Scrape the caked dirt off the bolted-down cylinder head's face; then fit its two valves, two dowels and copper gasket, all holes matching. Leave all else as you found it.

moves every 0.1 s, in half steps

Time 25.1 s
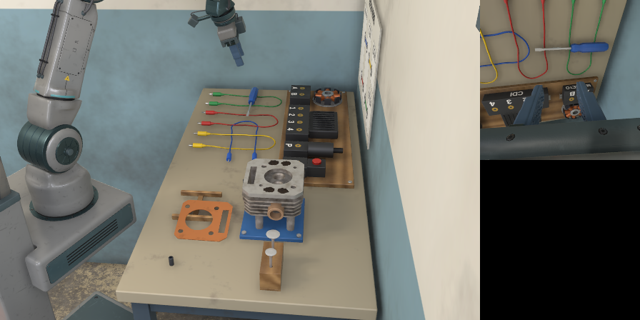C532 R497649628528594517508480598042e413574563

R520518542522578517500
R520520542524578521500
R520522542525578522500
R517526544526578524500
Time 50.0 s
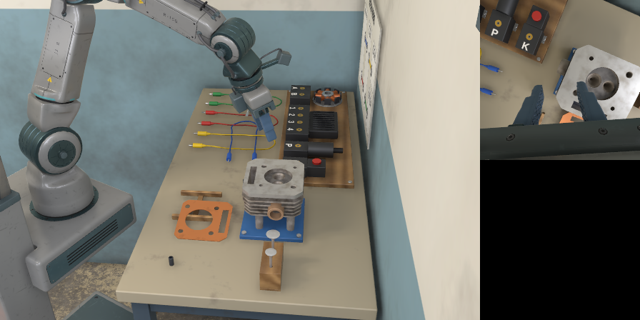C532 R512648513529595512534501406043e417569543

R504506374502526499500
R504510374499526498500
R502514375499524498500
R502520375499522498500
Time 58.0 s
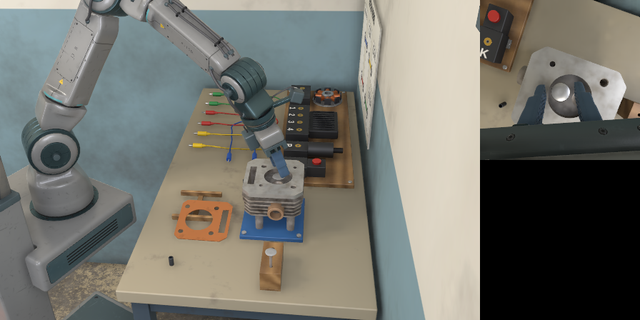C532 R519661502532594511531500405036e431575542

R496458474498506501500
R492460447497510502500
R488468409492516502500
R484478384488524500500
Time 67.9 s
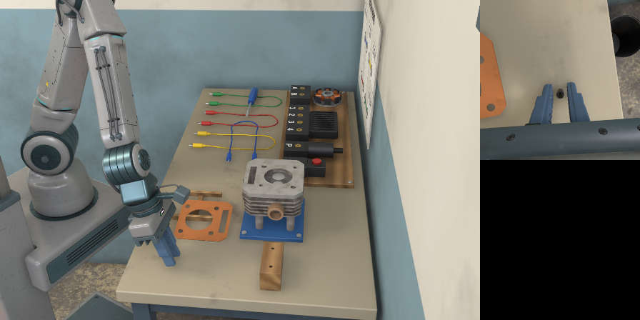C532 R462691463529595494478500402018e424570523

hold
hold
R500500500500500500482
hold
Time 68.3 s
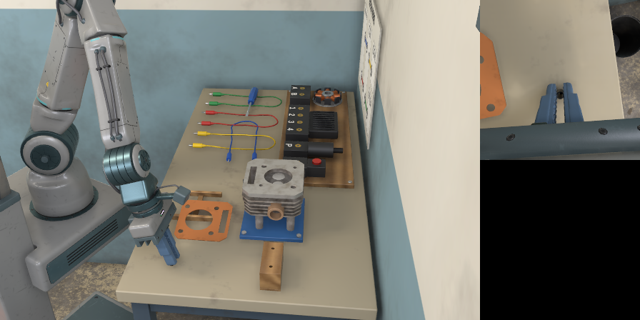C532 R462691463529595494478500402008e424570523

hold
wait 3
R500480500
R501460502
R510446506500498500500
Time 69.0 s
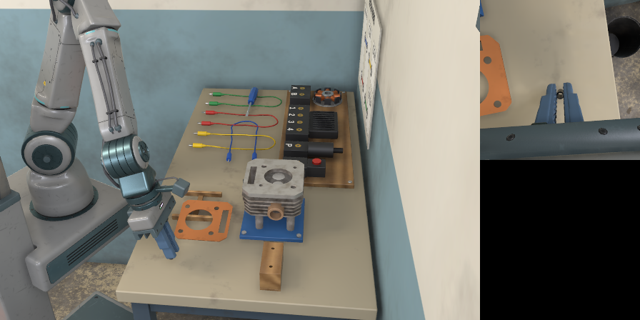C532 R462685463529595494478500402008e420569524

R526440508500496500500
R550432517498490501500
R571426525494486501500
R588430531490482503500
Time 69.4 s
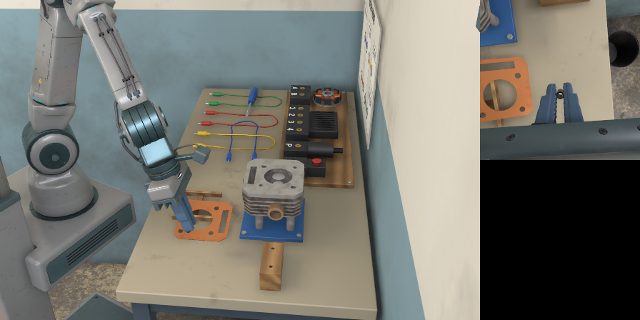C532 R474670467529595493486497401008e413566530

R595436534488482503500
R600442536488480503500
R603448536492478502500
R607456539501476502500
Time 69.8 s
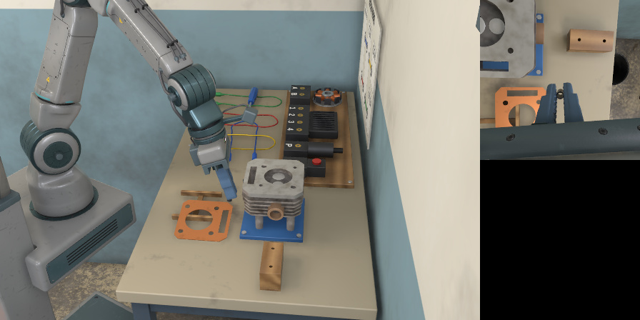C532 R496658476528596491502490401008e420569538

R609464542511476498500
R608472545514478496500
R606484544514480496500
R590500537510484497500
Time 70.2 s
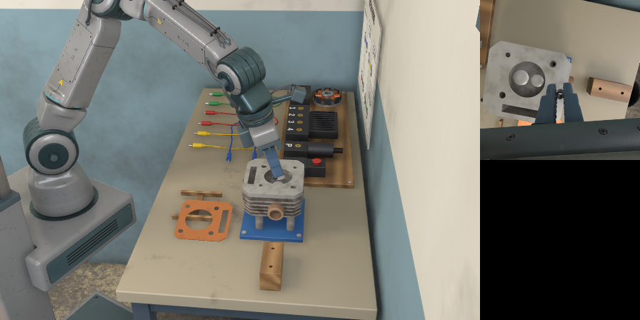C532 R516653484529596503516498401008e434576538

R566516526505490497500
R539526514503494498500
R515528505
R503518501
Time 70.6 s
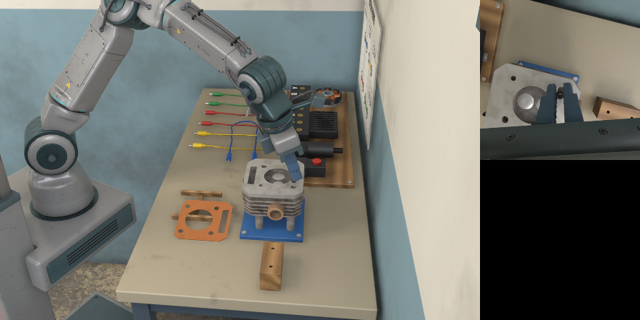C532 R526658488530595507521501402008e441581537

hold
hold
hold
R499506498
R500512500
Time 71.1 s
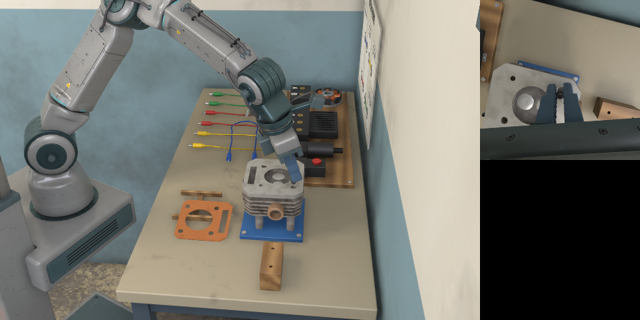C532 R525659488530595507521501402008e442581537

R500514500
R500514500
R500512500
R502512499
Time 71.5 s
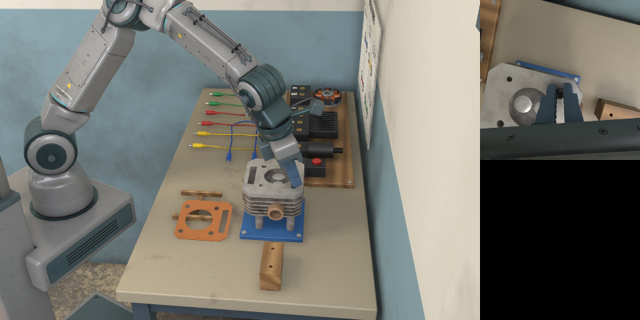C532 R526662488530595507521501402008e443581537

hold
hold
hold
R500506500500500500512
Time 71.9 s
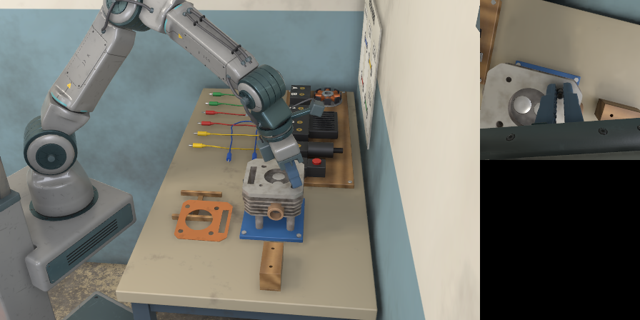C532 R526662488530595507521501402008e443582537

hold
hold
hold
R499494498497500507500
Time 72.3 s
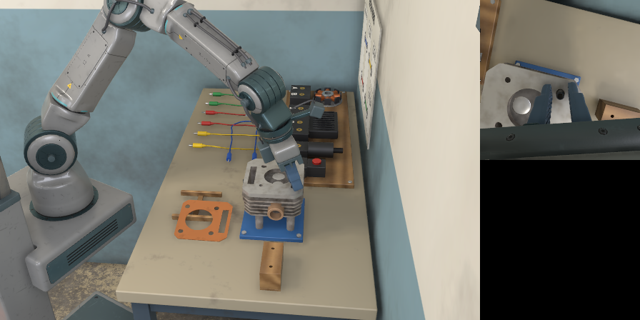C532 R526663488530595507521501402020e443582537

R497484499495500515500
R496478500495500524500
R496478500494500529500
R496486498492500530500
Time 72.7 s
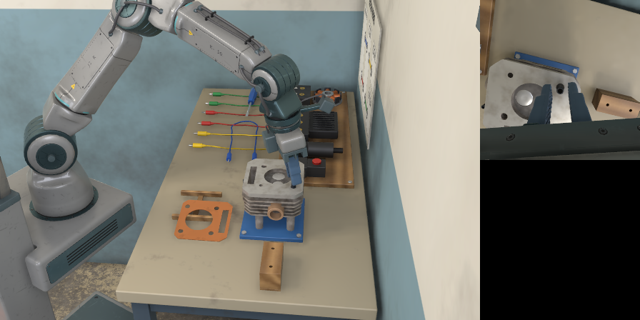C532 R525659488515599503522500402020e447586539

R497494499494500529500
R496498500496500521500
hold
R498500501
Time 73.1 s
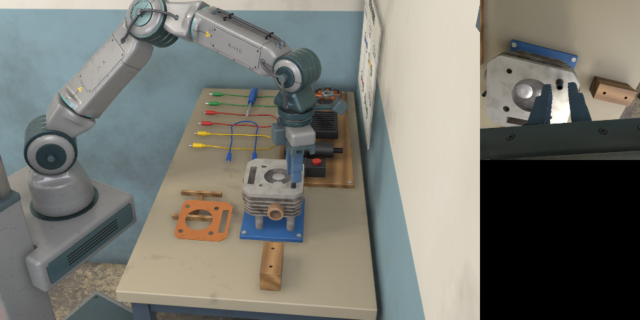C532 R524658488500600500522500402020e453591539

hold
R500502500500500500480
R500500500
hold
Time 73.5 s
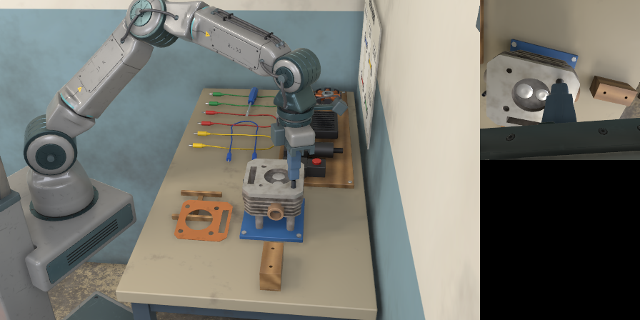C532 R524658488500600500522500402000e453591539

hold
R500506500
R500516500
R500522500
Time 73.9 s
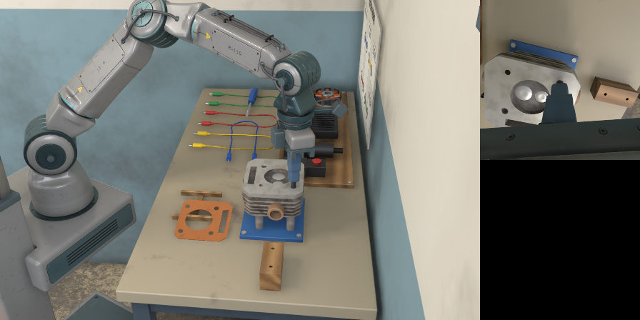C532 R524660488500600500522500402000e453591539

R500524500
R500530500
R500536500
R500540500
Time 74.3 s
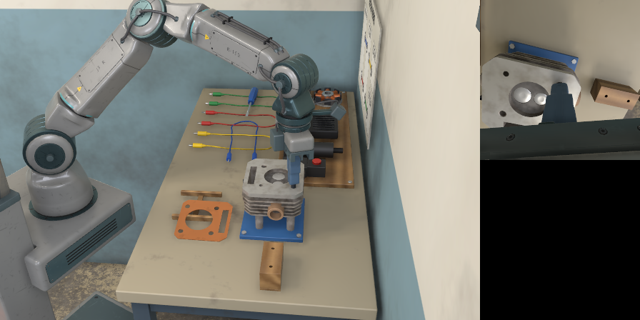C532 R524661488502600500522499402000e454591539

hold
hold
R500522500
R500502500
R498472504501498502500
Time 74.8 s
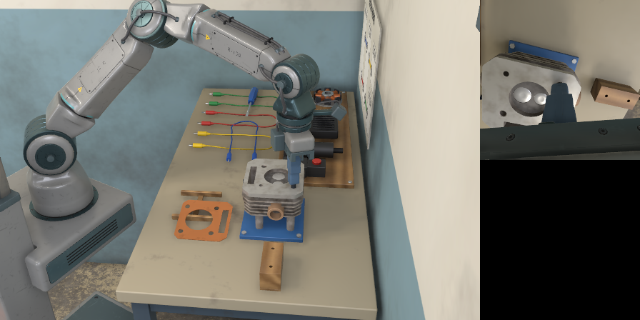C532 R524661488500600500522500402000e453591539

R496442509501496497510
R486434527501496490507
R478446548501494486513
R464464573498488478500
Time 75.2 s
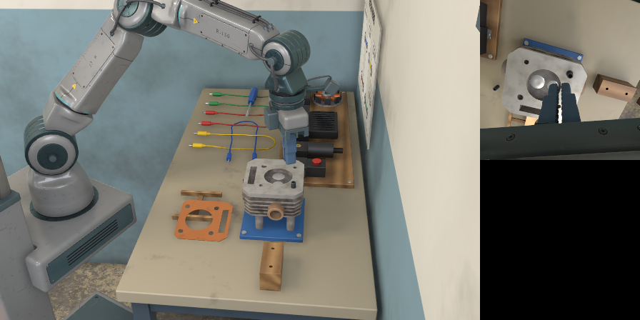C532 R521650494506600501525499403009e445584542

R455480589496486470513
R447502599494484471500
R447522599495484480509
R450542595500482493500
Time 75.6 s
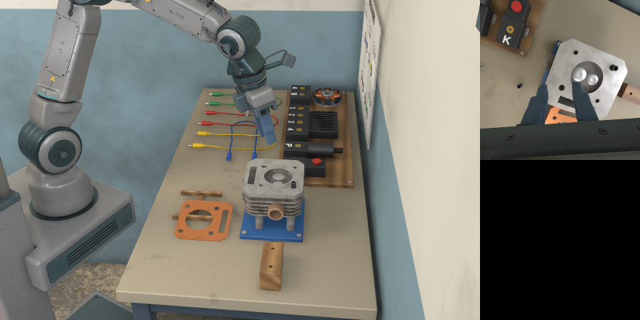C532 R512648511525597500534491406031e417570546

R452560591507482500500
R458578578513482502500
R467592562517482501500
R480598540515486498500
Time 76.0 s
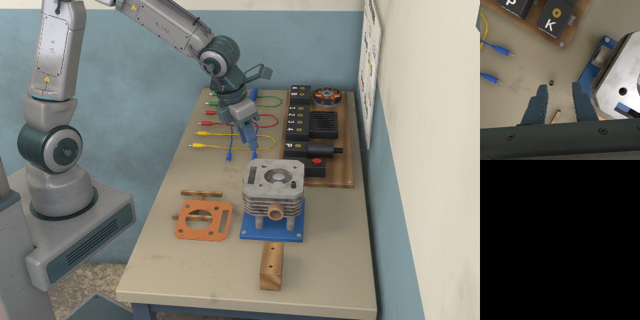C532 R501665531525596511547498412031e412568545

R490594522509490495500
R494574510504494495500
R498548501
R500524500
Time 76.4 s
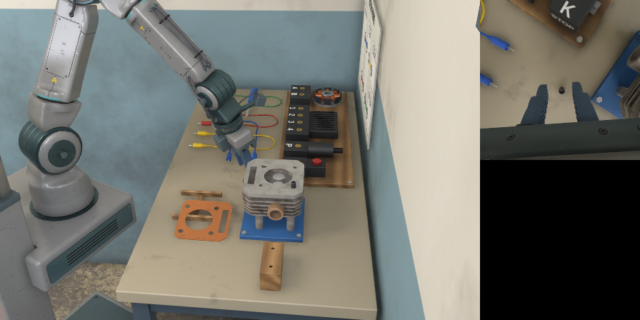C532 R500681533527595516551500414031e419570546

hold
R500500500
hold
hold
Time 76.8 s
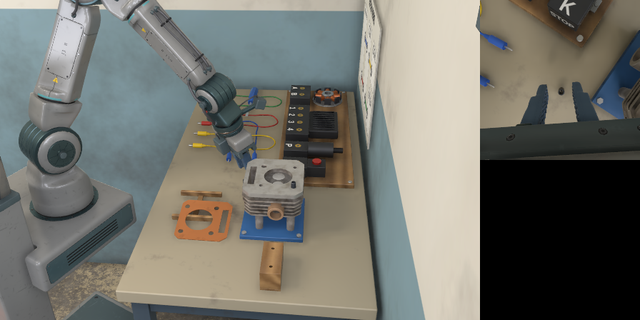C532 R500682533527595516551500414031e420571546

hold
R497518499
R497534499
R499540498
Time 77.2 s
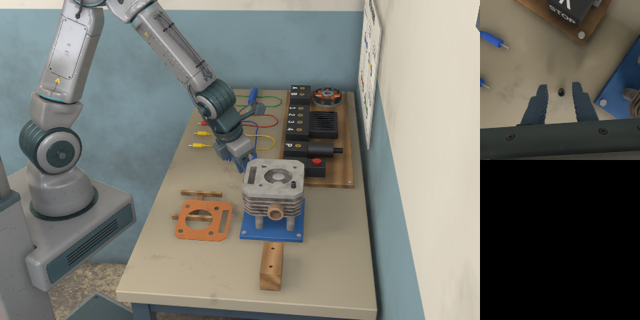C532 R500687533527595516551500414031e422572547

R499532498500500500487
R497520499
R497510499
hold
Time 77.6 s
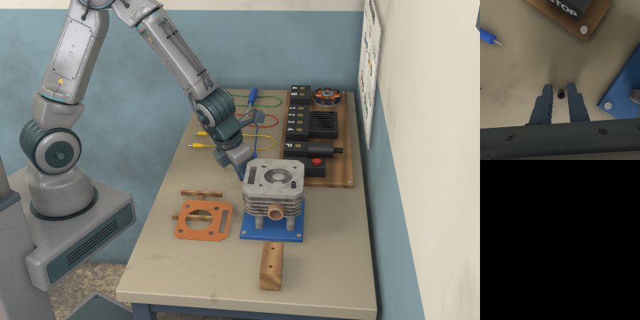C532 R499691533527595516551500414018e426573547

hold
R500500500500500500482
hold
hold
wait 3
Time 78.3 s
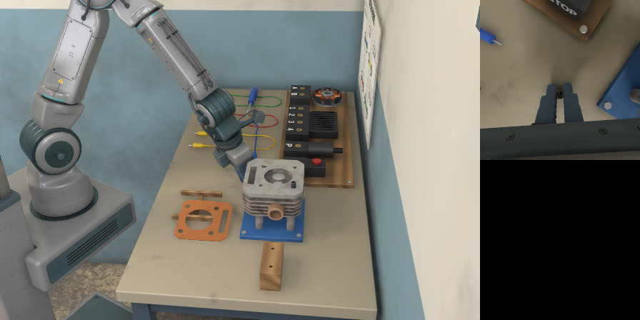C532 R499691533527595516551500414008e426573547

R500482500
R502462499
R502436496500502500500
R503418493497506499500
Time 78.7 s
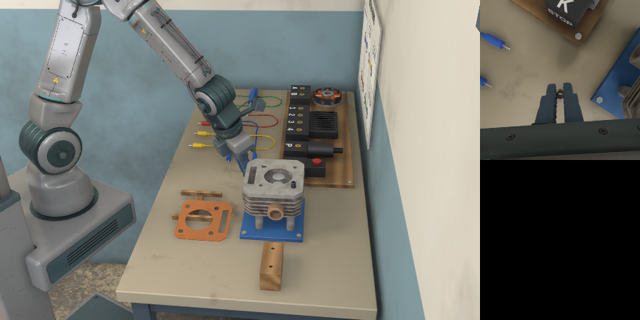C532 R500681532527595516550500414008e420571546

R508404482495510499500
R516398467493514500500
R522406452497516499500
R527418440502514499500
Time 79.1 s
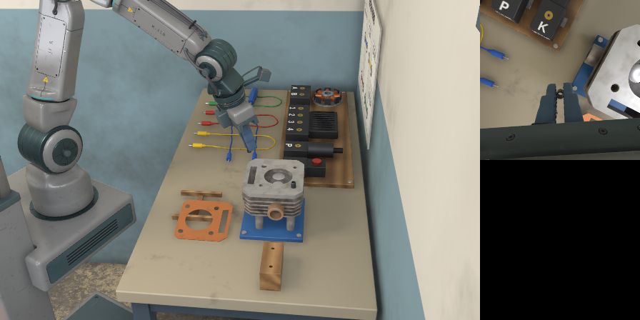C532 R503660525530595510541497409008e410567543

R531440430504512500500
R531466430505510501500
R528494441504508500500
R522514454502506499500
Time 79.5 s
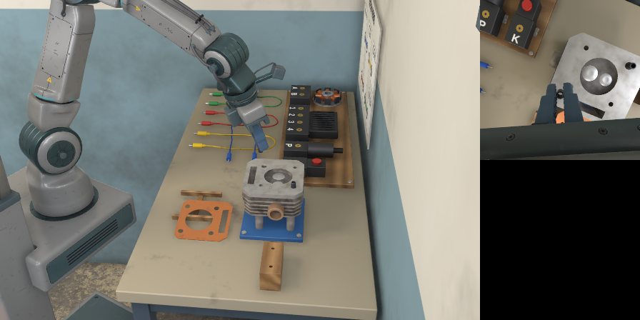C532 R509654512530595511535500406008e417569542

R512526474
R504526491
R500516500
R500506500
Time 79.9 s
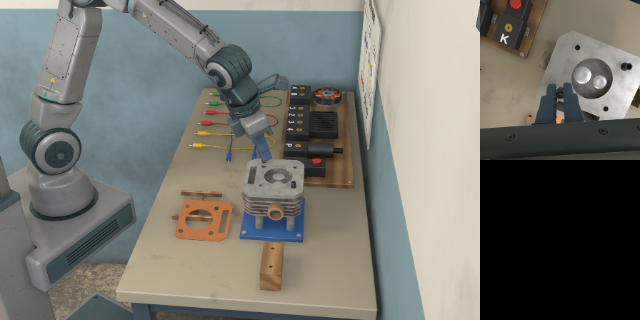C532 R511659509530595511534500406008e421571542

hold
hold
R498504501
R499508503
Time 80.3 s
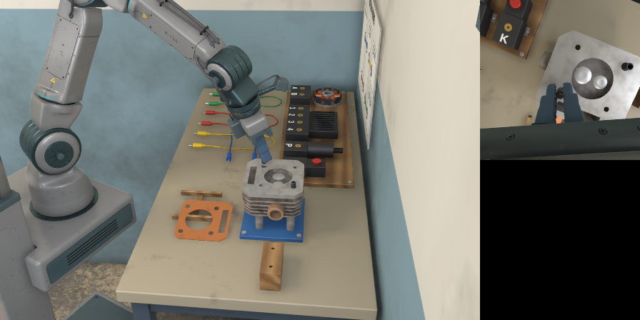C532 R511659509530595511534500406008e422571542

R499512503
R500514500
R502514499
R503512501
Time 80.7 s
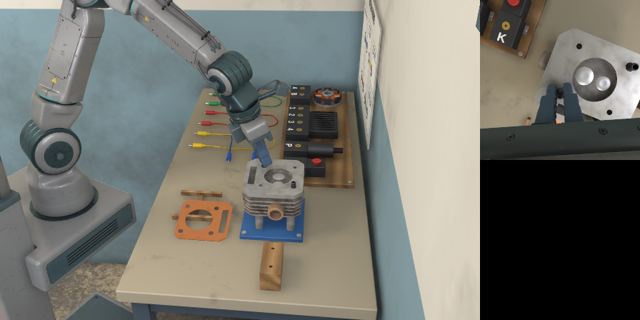C532 R511662509530595511534500406008e423571543

hold
hold
hold
R501504502501500502512
hold
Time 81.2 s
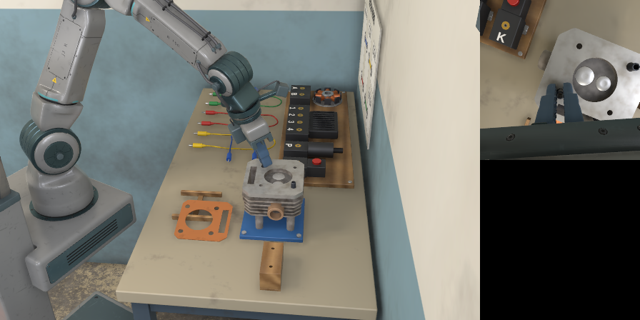C532 R511662509530595511534500406008e423571543

R501504502500500500500
hold
R497494499499500505500
R496484498495500515500
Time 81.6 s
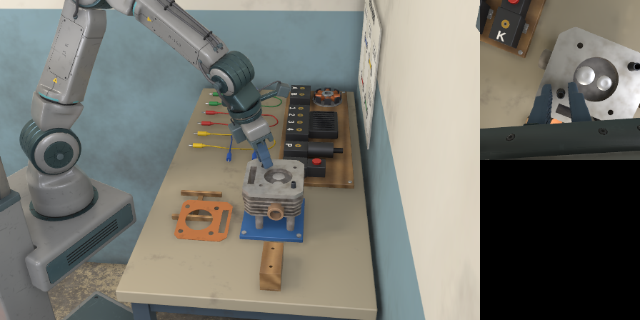C532 R511662509527596510534500406020e424572543

R496478498491500524500
R496480500490500529500
R497486499489500532500
R496494498490500529500
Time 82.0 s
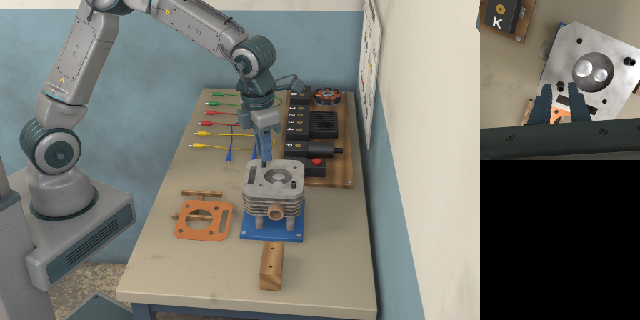C532 R510658509506600502534500406020e431576548

R496498498493500520500
hold
hold
R500500500500500500500
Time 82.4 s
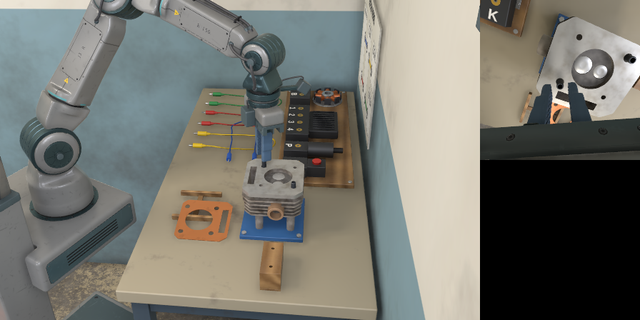C532 R509658509500600500534500406020e435579550

R500500500500500500480
hold
hold
hold
R500506500
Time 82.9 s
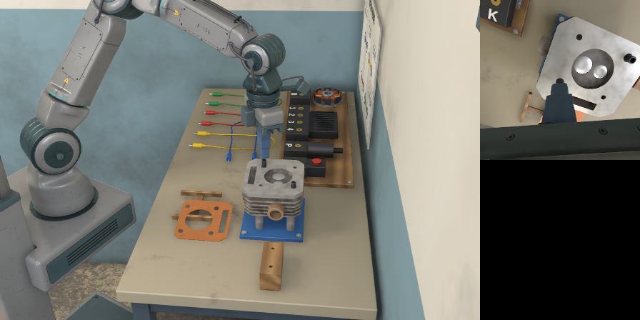C532 R509658509500600500534500406000e435579550

R500516500
R500524500
R500526500
R498528501
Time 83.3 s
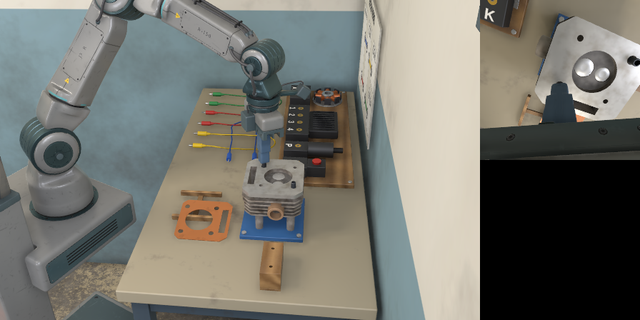C532 R509661508500600500534500406000e436580550

R500534500
R500538500
hold
hold
R501522502
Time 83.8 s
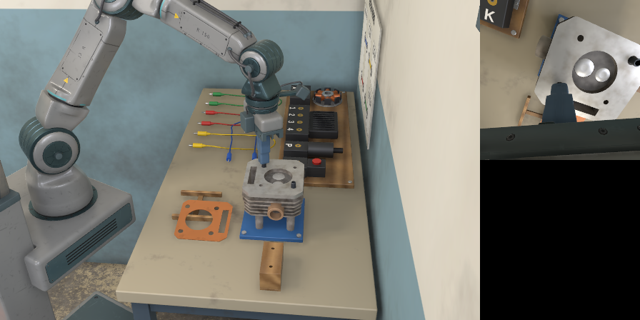C532 R509661509502600500534500406000e436580550

R500504500
R499478498499498503500
R498452492500492500512
R489440478502484496500
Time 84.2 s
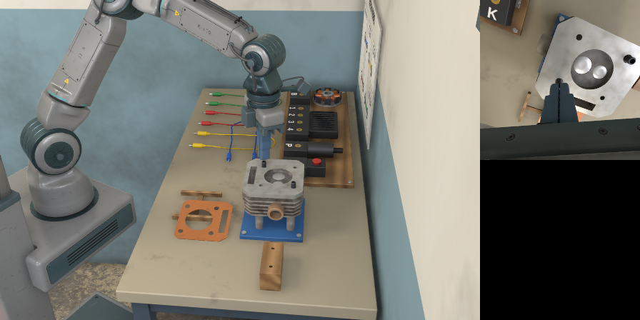C532 R509657508500600500536500407012e434579549

R480446466502476492522
R462464460500468488500
R445484458495462484531
R427510460491452482500
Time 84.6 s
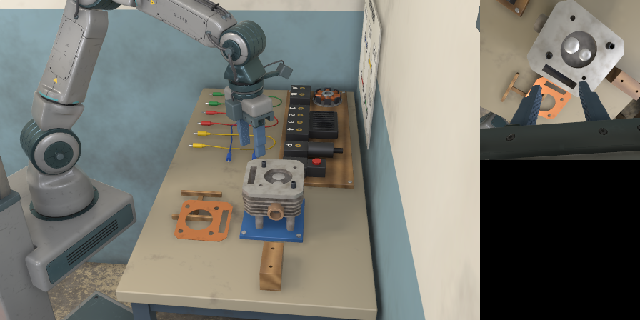C532 R502649500508600501556496417063e422571542

R414534465490442480533
R411556476496436493500
R412570485503436505509
R423584492511438514500
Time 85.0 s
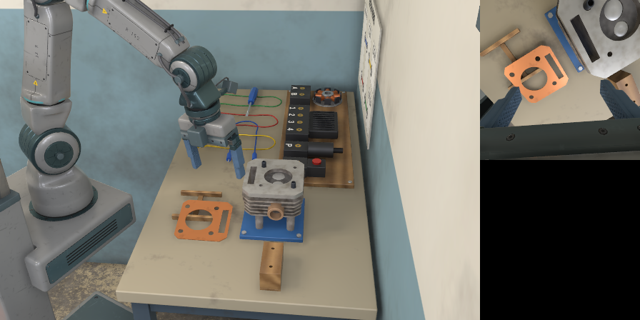C532 R483659494514599504586489451103e405564530

R431590497517442518500
R453594500516452511500
R472590500512464504500
R484568500505480501500
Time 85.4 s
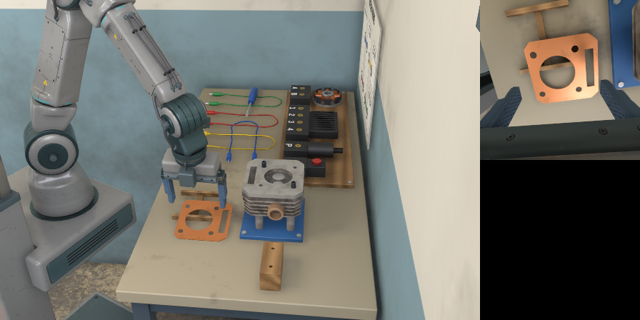C532 R473679493503598517599500484103e419568531

R496544500502492499500
R500522500
hold
hold
